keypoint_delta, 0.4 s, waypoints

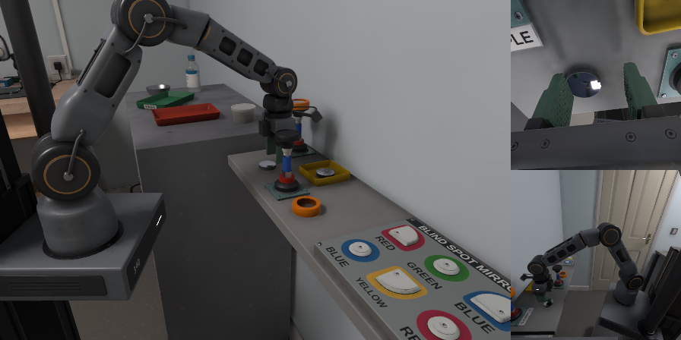R 52 351 877, 0 100 0, 35 0 -94, 57. Base. Camera 394, -1 41 91, 100 2 0

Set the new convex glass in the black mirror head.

R474501513497499500499500501 B500500500
